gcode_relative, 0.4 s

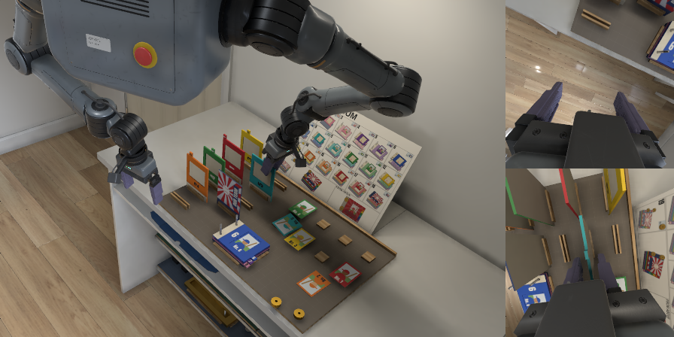R 390 -173 132, 13 28 -95, 90 -43 0, 30. L 93 84 165, 17 -3 -99, -22 -98 0, 94. Base. Camera -803 -502 1053, 76 24 -60, 36 -93 8

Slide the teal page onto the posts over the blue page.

T1 G91 G1 X-0.5 Y-0.1 Z-0.1 A0.0 B0.0 C0.0 S0.0
